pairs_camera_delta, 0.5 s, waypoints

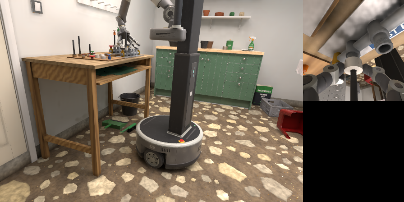R -234 -488 1640, 18 97 -15, 93 -12 34, 32, tips 0 -29 175, 30 114 166, 0 26 178, -30 118 163. Base. Camera 999, 5 -95 -32

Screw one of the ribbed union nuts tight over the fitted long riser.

position x=+4 y=-1 z=+0 rotation rx=-2.3 ry=+47.1 rz=+15.8 grip=-15 thumb thumb_x=+0 thumb_y=+17 thumb_z=-6 index index_x=+0 index_y=-10 index_z=+6 middle middle_x=+0 middle_y=-26 middle_z=-10 ring ring_x=+0 ring_y=-14 ring_z=+10 | base forward=+0 left=+0 turn_left=+0.0
